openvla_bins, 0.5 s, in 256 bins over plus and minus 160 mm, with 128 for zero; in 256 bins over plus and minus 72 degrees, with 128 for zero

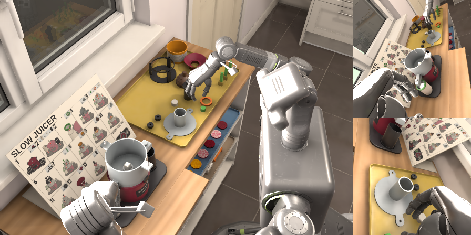R 90 -88 1519, -1 67 74, -93 27 -26, 30, tips 15 24 125, 24 69 126, 6 69 126, -10 40 66, -21 39 59. L -149 225 883, 0 67 74, 7 74 -67, 30, tips 15 -25 124, 24 -69 125, 6 -69 125, -10 -40 66, -21 -39 60. Base. Camera 1957, 0 -68 -74

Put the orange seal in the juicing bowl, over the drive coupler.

153 124 180 128 129 128 170 128 120 127 128 137 127 128 138 128 128 128 128 128 128 128 128 128 128 128 128 128 79 128 128 128 128 128 128 128 128 128 128 128 128 128 128 128 128 128 128
